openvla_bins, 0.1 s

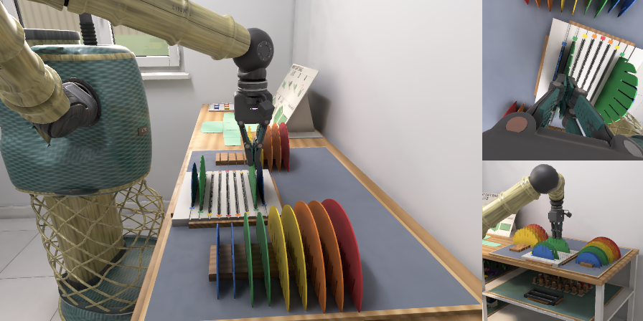R 27 -11 675, 2 93 38, -100 4 -5, 2. Camera 364, -1 -93 -38

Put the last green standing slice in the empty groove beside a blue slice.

128 128 128 127 128 128 26
